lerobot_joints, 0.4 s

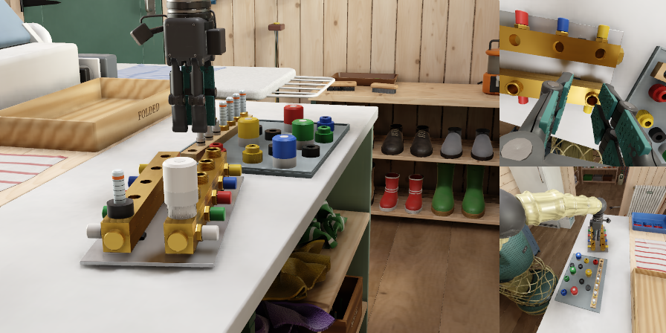R joints 132 7 53 91 -44 -66 64, 719 121 119, -1 1 -100, -8 -100 -1, 36. Torso joints 503. Camera 472 1144 350, 15 -95 -28, -99 -15 -2
{"j1.pos": 131.7, "j2.pos": 7.2, "j3.pos": 52.7, "j4.pos": 91.3, "j5.pos": -43.9, "j6.pos": -66.0, "j7.pos": 64.1, "grip.pos": 32, "t1.pos": 502.7}

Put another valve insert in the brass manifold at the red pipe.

{"j1.pos": 133.1, "j2.pos": 14.6, "j3.pos": 48.3, "j4.pos": 95.2, "j5.pos": -45.7, "j6.pos": -65.4, "j7.pos": 63.6, "grip.pos": 32, "t1.pos": 502.0}
